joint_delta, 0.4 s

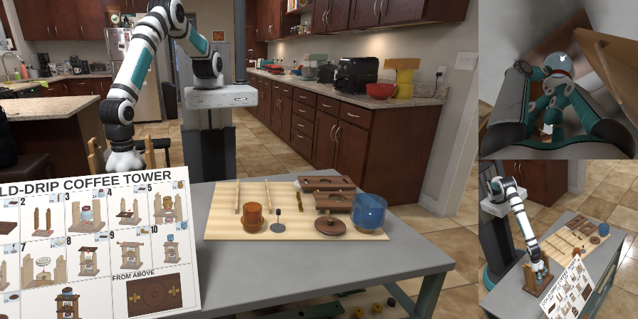R joints 29 54 81 0 43 -28, 606 -304 101, 1 -1 -100, 100 -2 1, 46, tips 0 -30 146, -19 7 93, 18 25 147, -20 26 148, 10 3 128. Torso joints 776. Base. Camera 1380 -133 502, -91 19 -37, 21 98 -2

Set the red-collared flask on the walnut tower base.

R500500500500500500529t500482500i500500500m508511499r493510499l500500500 B500500500
